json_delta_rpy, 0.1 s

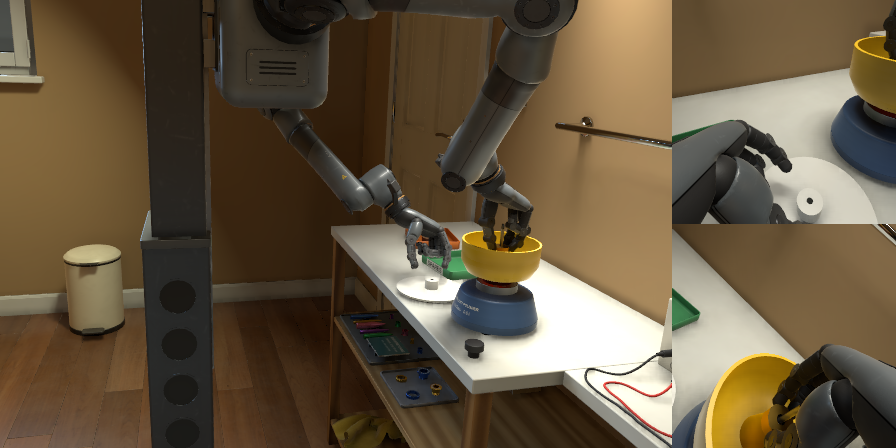R 496 -64 921, 1 0 -100, 98 20 1, 22, tips 17 26 123, 25 65 125, 6 64 125, -14 43 56. L 432 133 819, -7 -54 -84, -100 1 8, 34, tips 17 -12 124, 27 -80 125, 6 -44 75, -13 -40 66. Base. Camera -82 -1092 1248, 23 94 -25, 97 -22 3

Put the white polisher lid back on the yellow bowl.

{"right": {"rotation": {"roll": 0.0, "pitch": 0.0, "yaw": -7.5}, "grip": 0.08}}
